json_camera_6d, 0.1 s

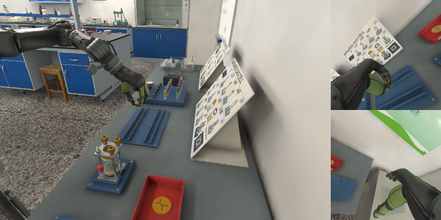R -298 15 56, -2 88 48, 90 22 -38, 96, tips 15 -12 123, 21 106 124, 4 106 125, -13 107 122, -28 104 102. L -107 -29 720, 9 83 55, -98 -2 18, 11, tips 15 -33 124, 24 -58 125, 6 -59 125, -10 -42 56, -22 -42 51. Base. Camera 467, 1 -88 -48
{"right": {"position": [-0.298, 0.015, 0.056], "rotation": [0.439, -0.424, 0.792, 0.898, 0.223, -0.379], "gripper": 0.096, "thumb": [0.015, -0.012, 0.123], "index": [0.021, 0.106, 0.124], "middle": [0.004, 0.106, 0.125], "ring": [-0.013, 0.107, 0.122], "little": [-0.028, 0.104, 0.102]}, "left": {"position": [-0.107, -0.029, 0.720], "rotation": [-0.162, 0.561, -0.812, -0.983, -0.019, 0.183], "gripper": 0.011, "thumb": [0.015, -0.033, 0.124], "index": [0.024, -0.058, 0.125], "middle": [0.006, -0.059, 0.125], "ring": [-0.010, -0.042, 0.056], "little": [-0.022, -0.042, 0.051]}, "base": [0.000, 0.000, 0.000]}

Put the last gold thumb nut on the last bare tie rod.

{"right": {"position": [-0.298, 0.015, 0.056], "rotation": [0.439, -0.424, 0.792, 0.898, 0.222, -0.379], "gripper": 0.096, "thumb": [0.015, -0.012, 0.123], "index": [0.021, 0.106, 0.124], "middle": [0.004, 0.106, 0.125], "ring": [-0.013, 0.107, 0.122], "little": [-0.028, 0.104, 0.102]}, "left": {"position": [-0.118, -0.027, 0.676], "rotation": [0.187, 0.562, -0.806, -0.981, 0.148, -0.124], "gripper": 0.000, "thumb": [0.017, -0.049, 0.119], "index": [0.022, -0.049, 0.122], "middle": [0.006, -0.052, 0.122], "ring": [-0.010, -0.042, 0.057], "little": [-0.022, -0.042, 0.052]}, "base": [0.000, 0.000, 0.000]}
